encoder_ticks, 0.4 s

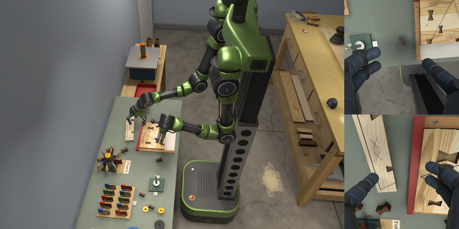R joints -21 10 77 -15 -46 -158, 573 -52 97, 5 0 -100, -99 -11 -5, 70, tips 0 -44 146, 12 43 147, -12 44 147. L joints 9 -15 131 45 -112 85, 379 187 264, 22 -3 -97, -18 -98 -1, 62, tips 0 40 145, 12 -39 146, -12 -39 146. Torso joints 817. Base. Camera 252 1235 1575, 4 -68 -73, -100 -7 1
1804,2160,2920,1878,1529,247,70,0,-44,146,12,43,147,-12,44,147,2152,1876,3540,2559,774,3011,62,0,40,145,12,-39,146,-12,-39,146,817,0,0,2048

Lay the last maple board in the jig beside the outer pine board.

1858,2314,2644,1950,1623,155,71,0,-44,146,12,43,147,-12,44,147,2153,1873,3543,2559,774,3010,62,0,40,146,12,-39,146,-12,-40,146,817,0,0,2048
